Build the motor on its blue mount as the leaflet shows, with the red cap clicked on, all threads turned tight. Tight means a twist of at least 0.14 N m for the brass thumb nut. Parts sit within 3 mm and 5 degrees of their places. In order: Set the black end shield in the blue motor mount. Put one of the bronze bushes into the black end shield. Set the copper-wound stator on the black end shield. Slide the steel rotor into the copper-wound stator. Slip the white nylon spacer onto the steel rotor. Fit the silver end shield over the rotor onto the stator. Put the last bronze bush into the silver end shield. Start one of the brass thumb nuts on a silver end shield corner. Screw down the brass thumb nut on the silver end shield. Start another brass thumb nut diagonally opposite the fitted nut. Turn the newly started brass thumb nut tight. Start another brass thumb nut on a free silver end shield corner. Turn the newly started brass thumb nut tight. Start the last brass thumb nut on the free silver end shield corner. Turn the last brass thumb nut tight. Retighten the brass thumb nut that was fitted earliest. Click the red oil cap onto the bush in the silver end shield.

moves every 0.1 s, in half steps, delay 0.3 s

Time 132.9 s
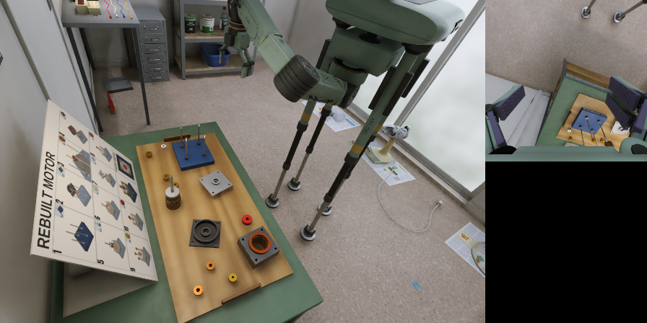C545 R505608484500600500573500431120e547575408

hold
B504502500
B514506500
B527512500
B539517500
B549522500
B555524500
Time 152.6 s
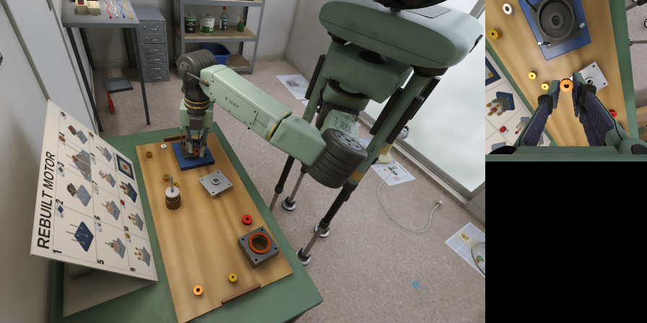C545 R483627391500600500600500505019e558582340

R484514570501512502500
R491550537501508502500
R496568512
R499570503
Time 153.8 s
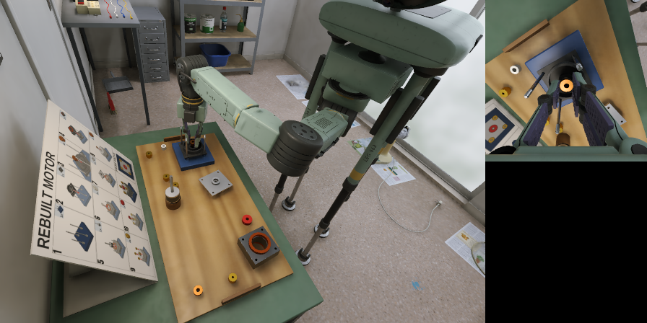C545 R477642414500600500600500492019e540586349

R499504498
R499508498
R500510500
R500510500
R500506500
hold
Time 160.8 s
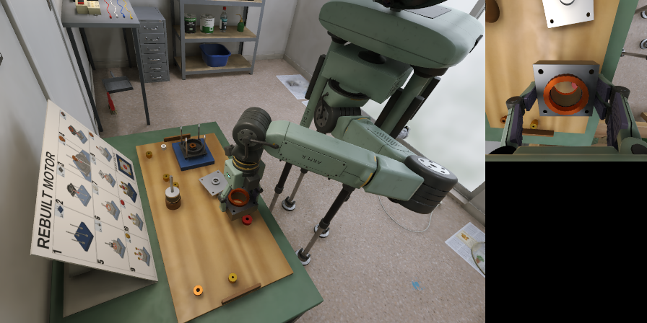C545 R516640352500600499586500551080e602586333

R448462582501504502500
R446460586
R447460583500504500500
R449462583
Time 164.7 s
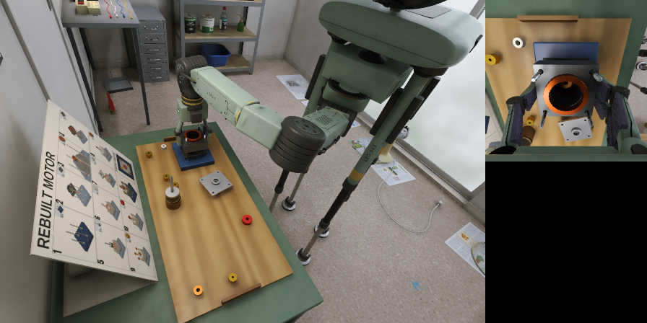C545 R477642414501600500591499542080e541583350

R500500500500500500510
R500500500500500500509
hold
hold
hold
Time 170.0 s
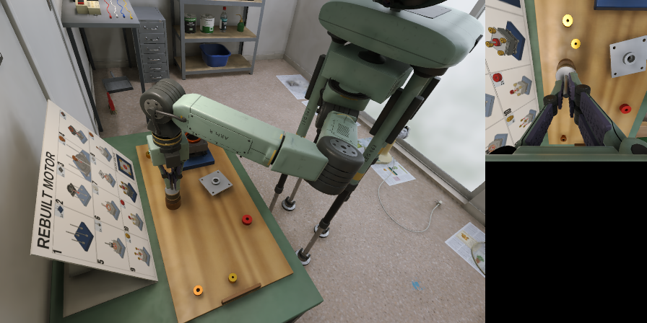C545 R471633358500600500590500543007e558585339

R511456600
R512458602
R513460599
R514460601500500500500
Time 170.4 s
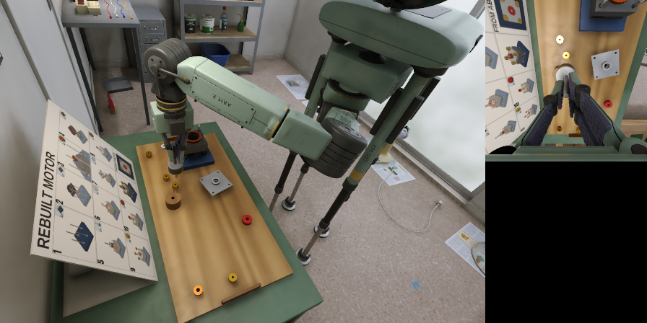C545 R472616370500600500590500543007e556576343

R514460601
R513466599
R512494591
R509526573
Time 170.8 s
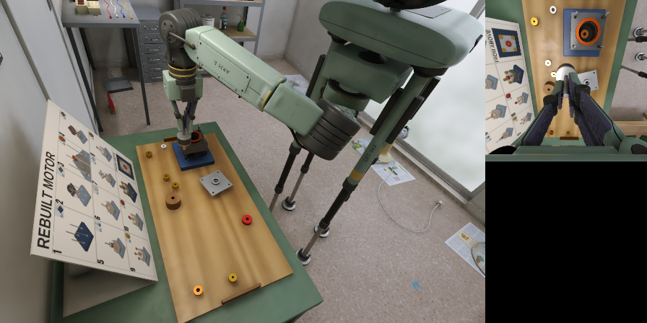C545 R475608391500600500590500543007e551570349

R505552540
R501564516
R500558500
R501544497
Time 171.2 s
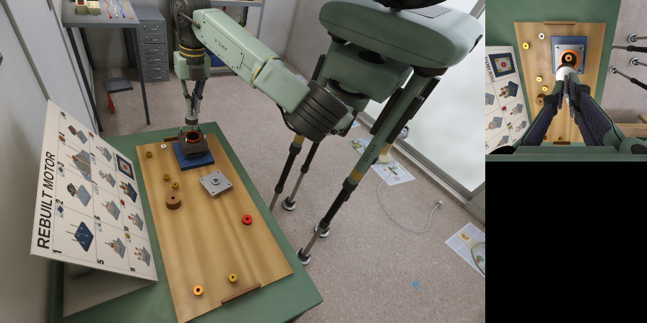C545 R477606410500600499590500543007e545566355

R499526498
R500510500
hold
hold
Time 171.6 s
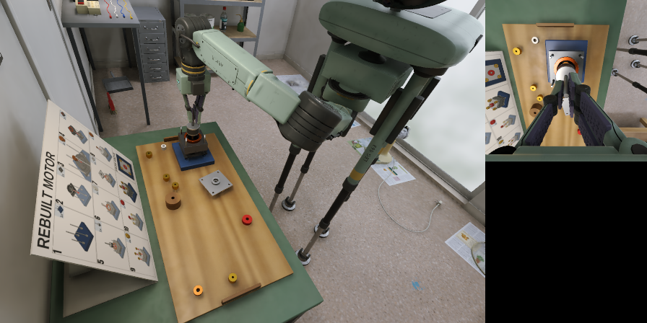C545 R478617412500600500590500543007e544571353

hold
R500500500
R500500500503500501500
R500504500
R500506500
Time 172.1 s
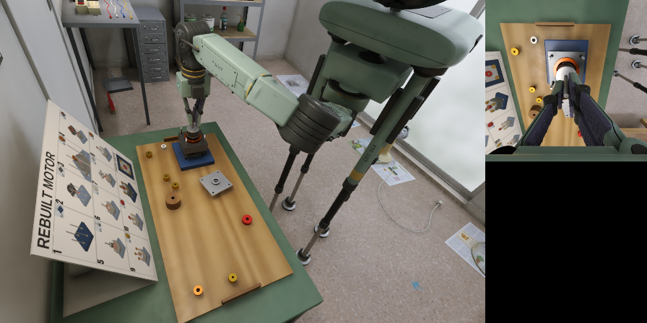C545 R478620412500600500590500543007e544571352

R500510500
R500510500
R500510500
R500510500
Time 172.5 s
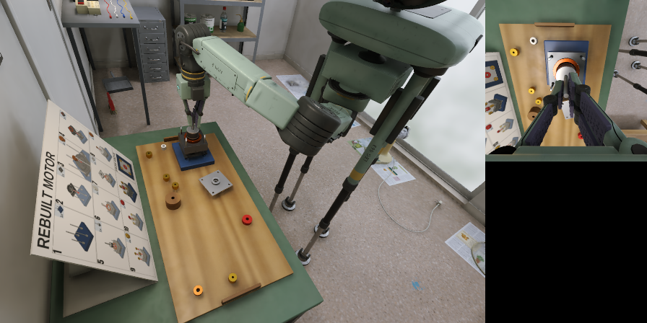C545 R477621412500600501590500543007e544572352

R500508500
R500508500
R500510500
R500510500
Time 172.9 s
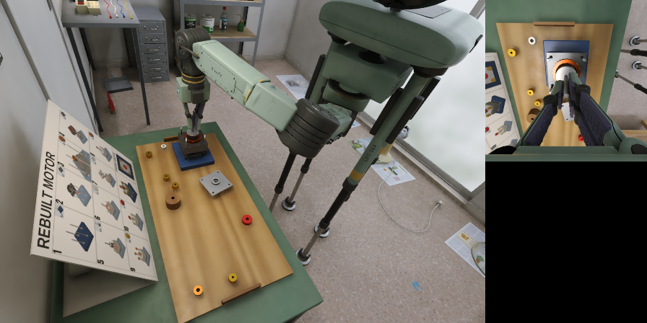C545 R477624412500600501590500543007e544574351

R500510500
R502510499
R502510499
R500510500
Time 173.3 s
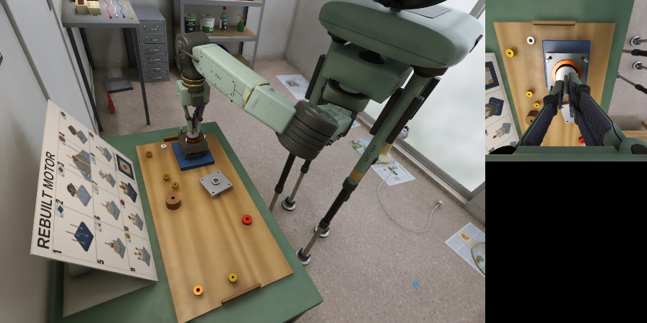C545 R477626412500600501590500543007e544575351

R500510500
R500510500
R500508500
R500508500
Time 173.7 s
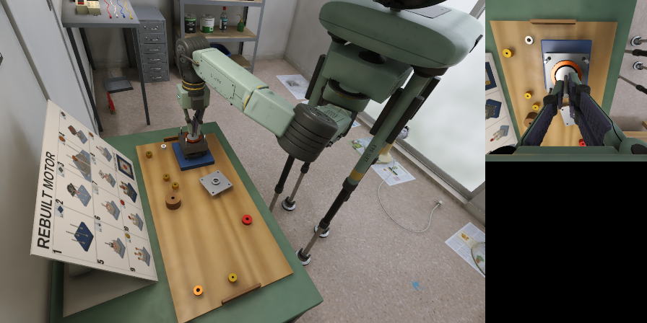C545 R477629412500600501590500543007e544576350

hold
hold
R500502500500500500512
hold
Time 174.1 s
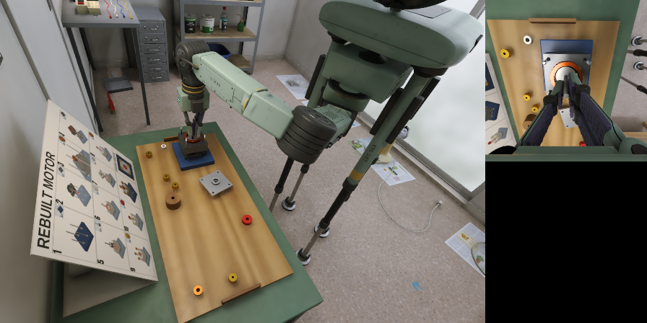C545 R477631412500600501590500543007e544577350

hold
hold
hold
hold
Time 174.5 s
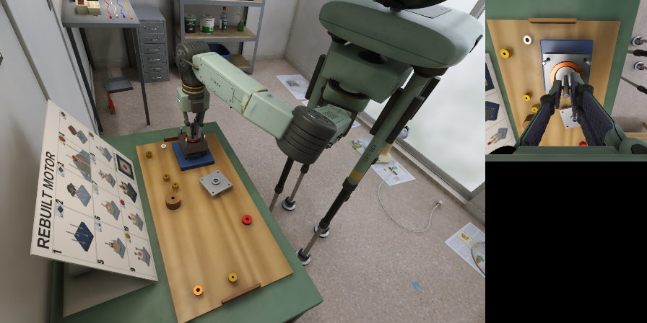C545 R477631412500600501590500543018e544577350

R500476500
R500448500500500500504
R495426503
R483426504
R450456511
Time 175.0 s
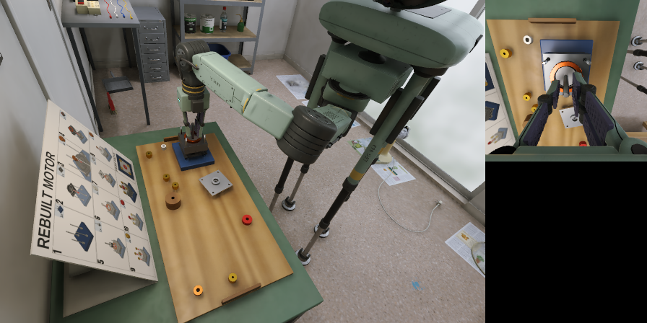C545 R477630412500600501590500543019e544576350

R419496519499500498500
R404524525
R407540523
R426560518
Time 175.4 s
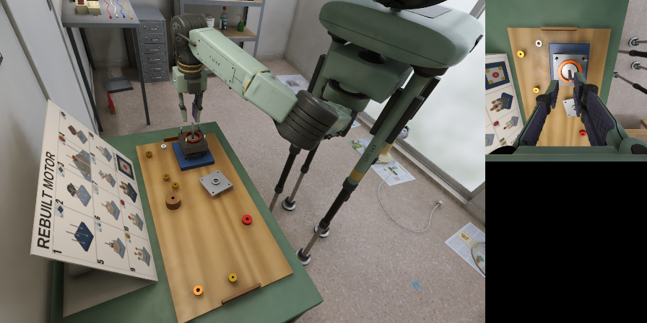C545 R475617413499600501590500543024e541571355

R443578511
R467584508
R485582503
R496578501
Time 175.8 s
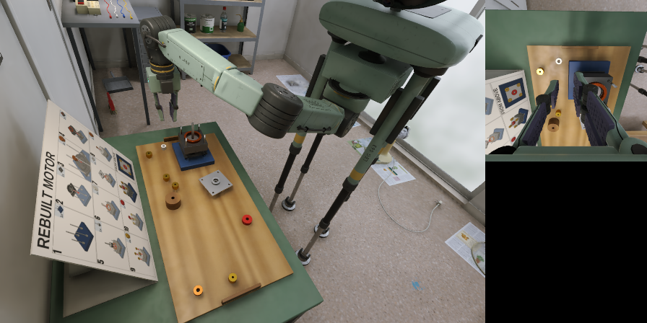C545 R455624418501600501590499543024e527575366

R500572500
R501560502
R502548499498500501500
R500526500
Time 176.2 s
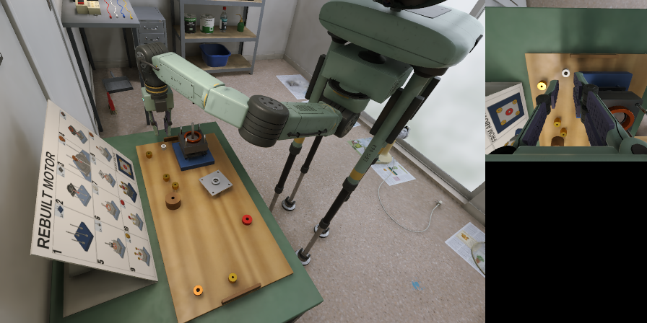C545 R450639419501600500590499543024e523584366

R500510500
hold
hold
R500510500
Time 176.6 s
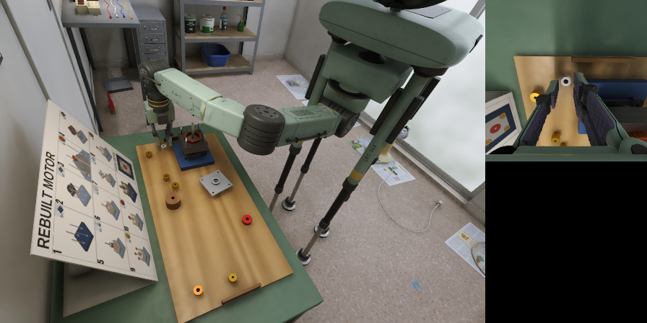C545 R450651419500600500590500543024e523588365

R500520500
R500520500
R500510500
R500504500
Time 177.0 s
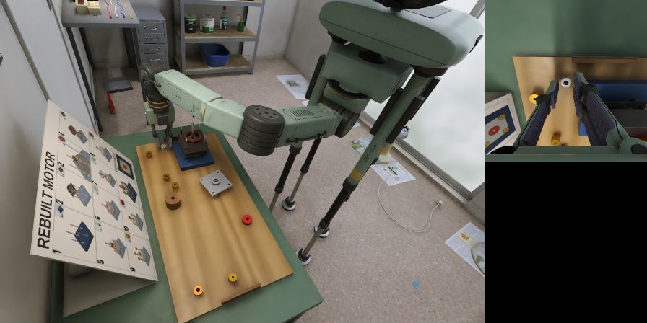C545 R450652419500600500590500543024e523588365

hold
R500500500500500500486
R500500500
hold
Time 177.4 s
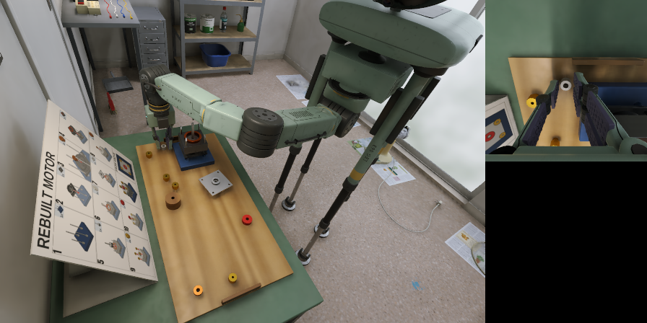C545 R450655419500600500590500543024e523590365

hold
hold
hold
hold
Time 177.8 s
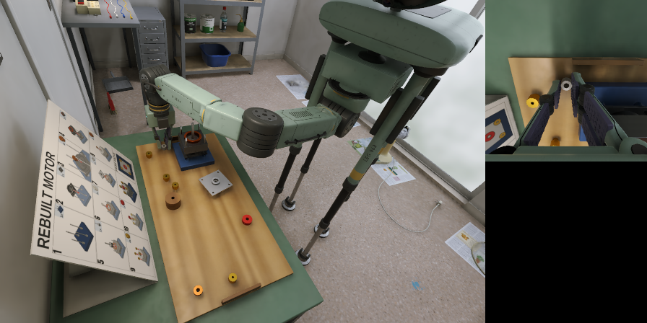C545 R450655419500600500590500543016e523590365

hold
R500476500
R500452500
R500428500
R504418499
R513410498
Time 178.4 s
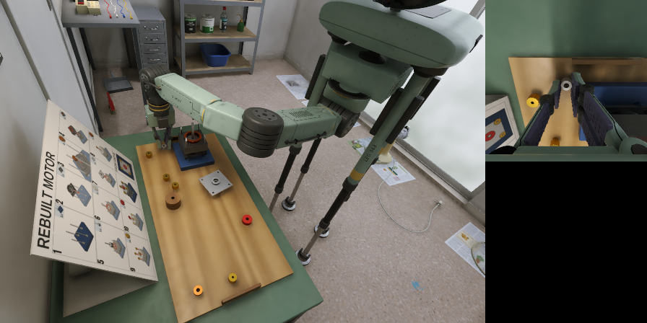C545 R450653419500600500590500543016e523589365

R526410495
R544412490
R560420489
R574434485
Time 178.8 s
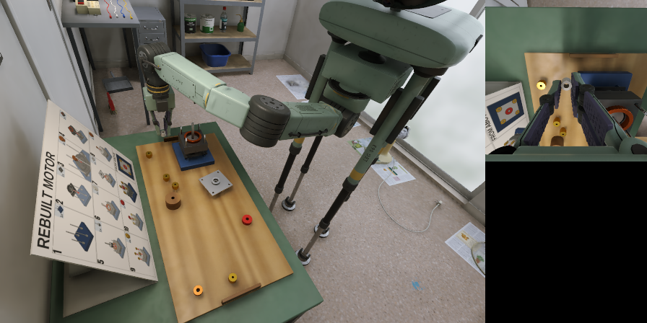C545 R451636419500600500591500543016e524581366

R580446483
R578460484
R569474488
R543500493
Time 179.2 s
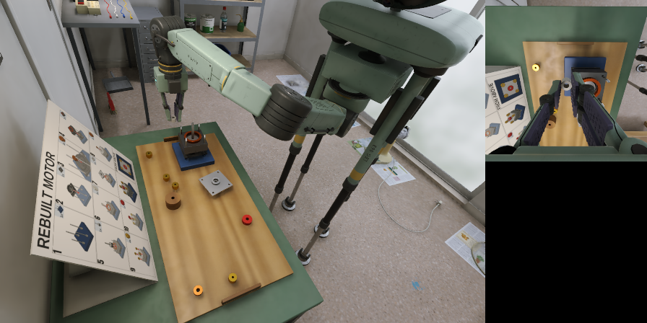C545 R463619416499600500590501543016e533572361

R515522497
R502524499
R500514500
hold
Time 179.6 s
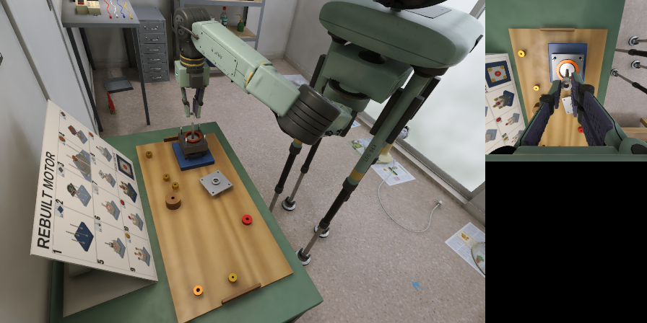C545 R477614414499600499591501543016e543568355

hold
hold
R499502498
R498502497
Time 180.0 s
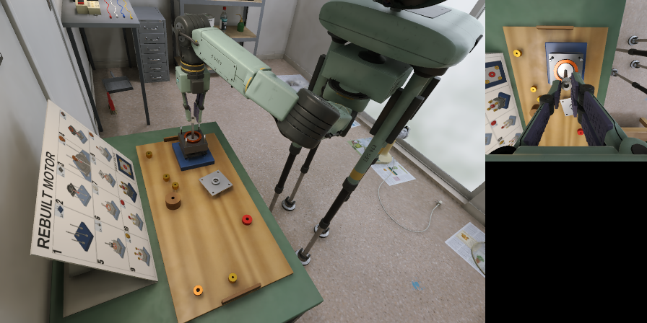C545 R477617414500600500590500543016e543570354

R498506497
R499510498
R500512500
R500510500
R500506500
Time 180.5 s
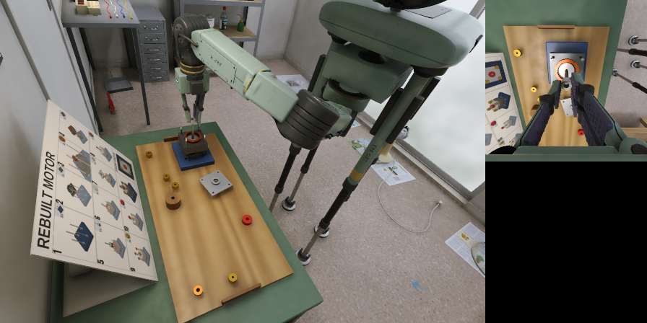C545 R477618413500600500590500543016e543570354

hold
hold
R500524500
R501546502
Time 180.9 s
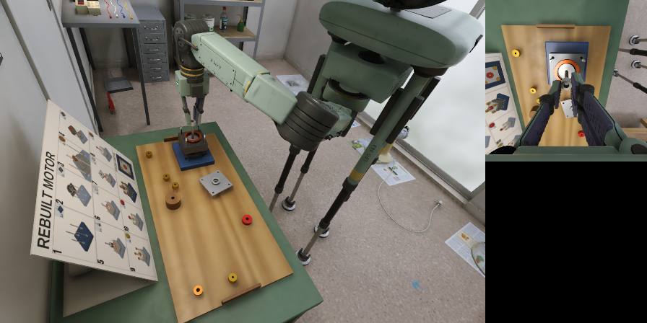C545 R477620413500600500590500543016e543571353

R501556502
R501554502
R500540500
R500528500
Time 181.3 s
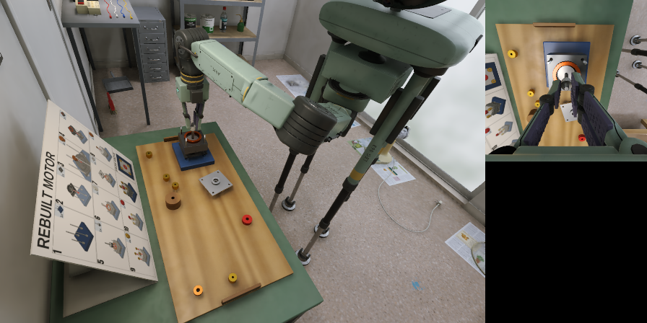C545 R477626413500600500591500543016e543573353

R500514500
hold
hold
hold
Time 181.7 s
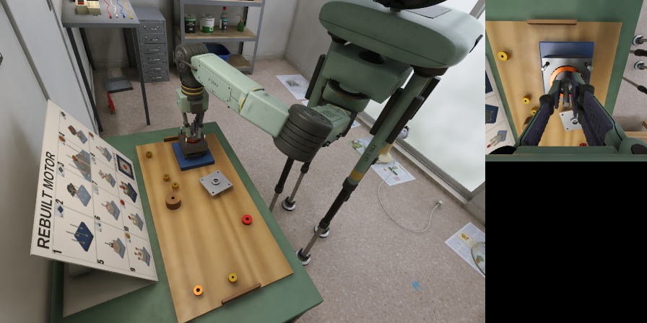C545 R477634414500600500590500543016e542577351

R500500500500500500510
R500500500500500500509
hold
hold
hold
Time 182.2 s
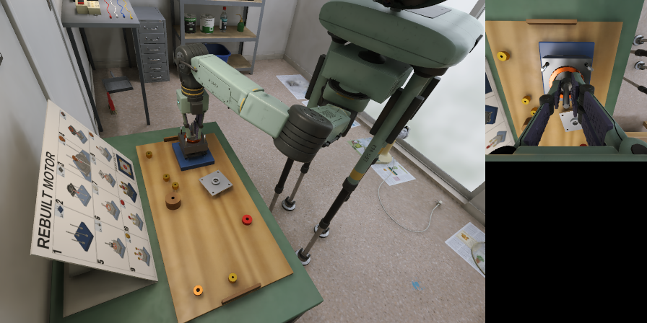C545 R477634414500600500590500543018e542577351

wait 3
R500476500e499496503
R500452500500500500540
R500430500500500500540
R502428496500500500540
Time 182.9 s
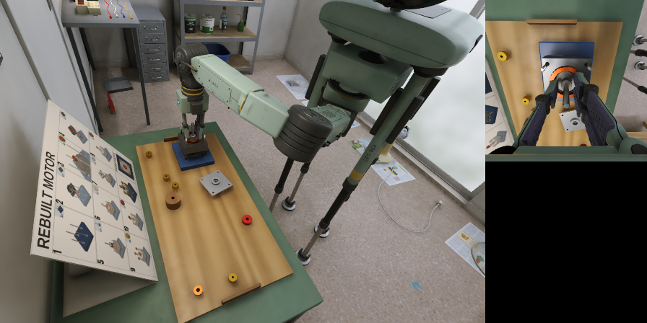C545 R477634414500600500590500543025e542577351

R517454475500494500540
R533488452500490500540
R545524437500488500540
R547546433500488500538
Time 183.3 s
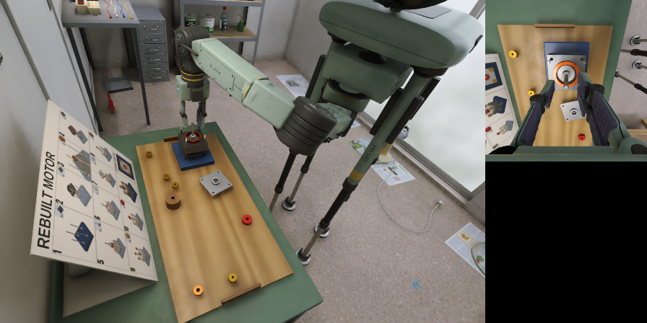C545 R477621413500600500590500543041e543572353

R546554432501486497500
R549556429501486497500
R548556430500488500500
R545556434500488500500
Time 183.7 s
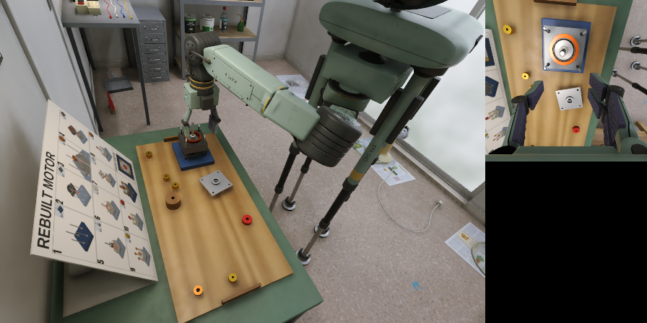C545 R485624402499600500587501550076e555574345

R538562444500488500500
R531570456499488498500
R518560476499492498500
R508546490500494500500
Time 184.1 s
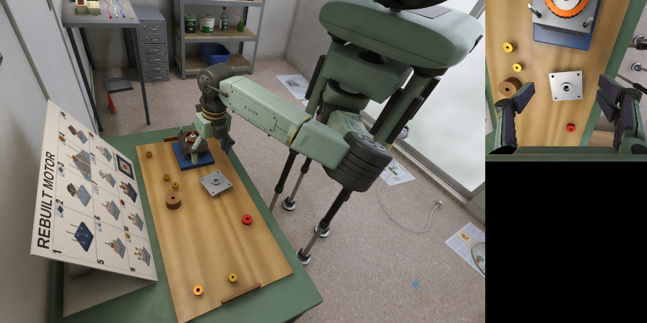C545 R495636387500600500582500558096e570581337

R502526496
hold
hold
hold
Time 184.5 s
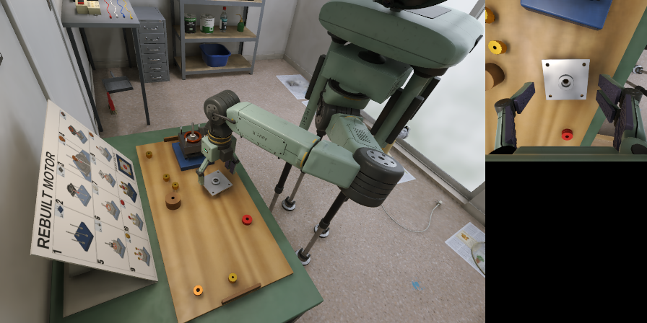C545 R500648381500600500578500563096e577587334

R500512500
R500524500
R500528500
R500522500500500500492
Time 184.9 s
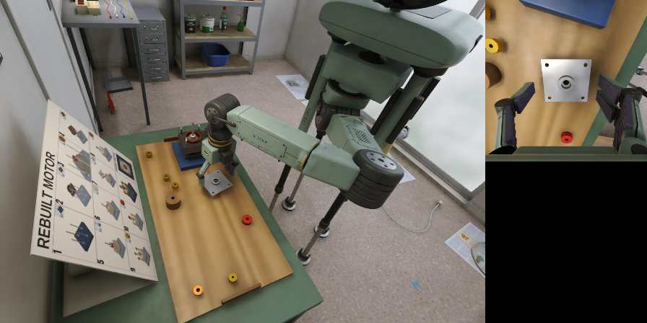C545 R500650381500600500577500563096e577587333

R500514500
R500508500
R500504500
hold
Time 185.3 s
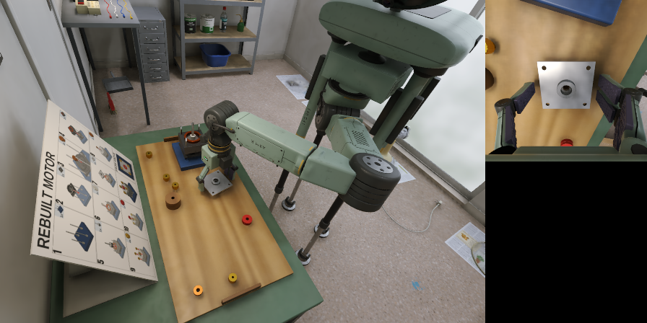C545 R500655381500600500577500563095e577589333

R500500500500498500482
hold
R500500500500500500500
hold
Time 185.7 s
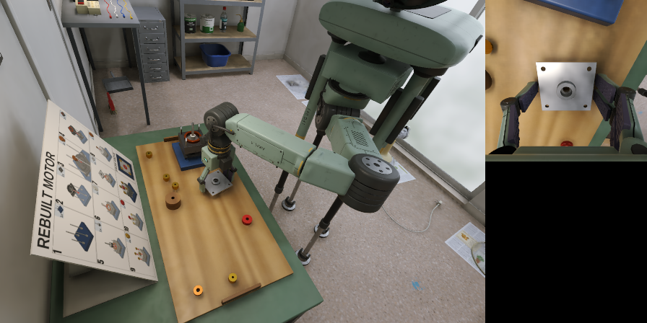C545 R500656381500600500577500563087e577590333

hold
hold
hold
hold
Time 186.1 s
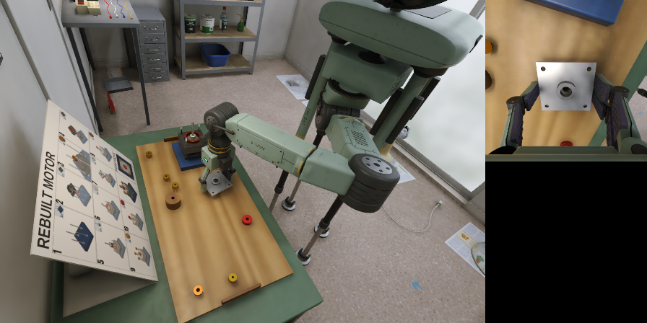C545 R500656381500600500577500564079e577590333

R500476500
R500448500
R498426501500502500500
R496412505500506500500
R489406517500510500500
R481406526499512498500
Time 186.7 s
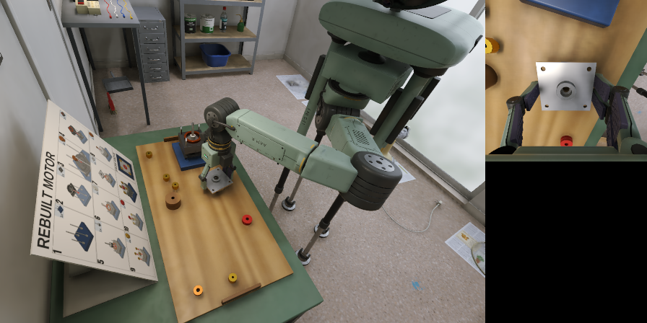C545 R500651381500600500577500564079e577587333

R469414544499512498500
R459426558500512500500
R452442570500514500500
R450458576500514500500
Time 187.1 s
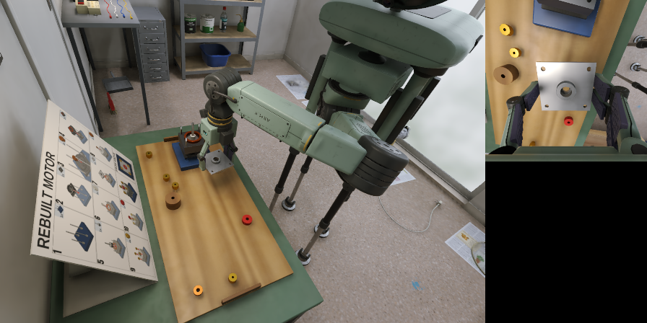C545 R498632384500600500581500559079e574579336

R444466579500512500500
R444472579501512502500
R452494570501512502500
R461516557501510502500
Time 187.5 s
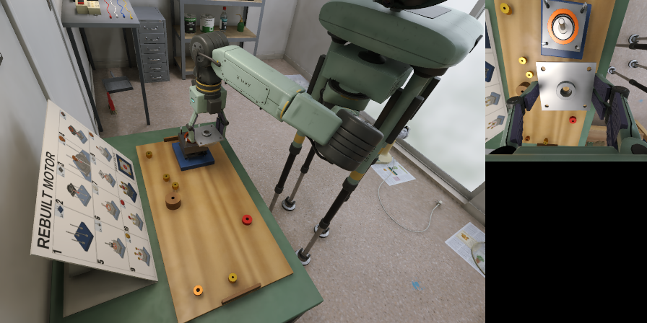C545 R488619398501600500586500551079e559571344

R478532531501506502500
R493534512
R500524500
R501510497
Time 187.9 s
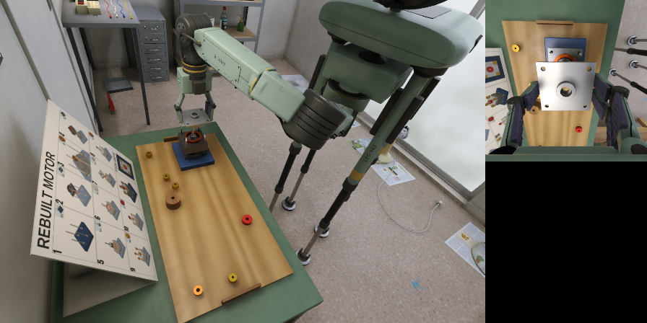C545 R478617412501600500590499543079e544569353

hold
hold
hold
hold
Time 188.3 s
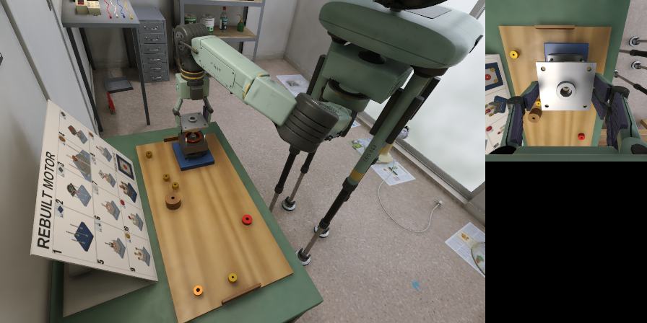C545 R477622414500600500590500543079e543572353

R502502499
R502504499
R499508498
R499510498
R500512500
R500512500
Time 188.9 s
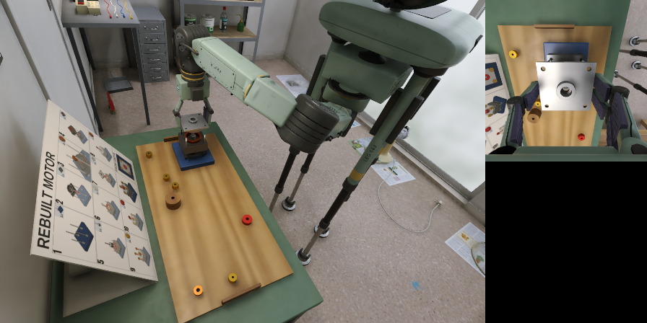C545 R477623414500600500591500543079e543572353

R500512500
R500510500
R501510502
R501510502
